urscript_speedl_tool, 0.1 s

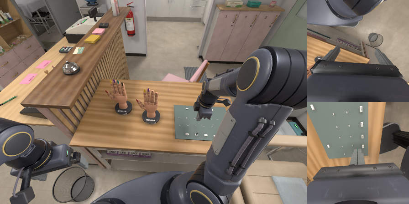R 241 587 391, 0 100 0, -7 0 -100, 1. L -274 446 104, 0 100 0, -96 0 -27, 110. Camera 738, 0 76 65, 100 0 0

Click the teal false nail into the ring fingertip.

speedl(in_tool([-0.217, -0.073, -0.168, 0.00, 0.00, 0.00]), a=5) # right
rq_move(255) # right
speedl(in_tool([0.000, 0.000, 0.000, 0.00, 0.00, 0.00]), a=5) # left
rq_move(0) # left
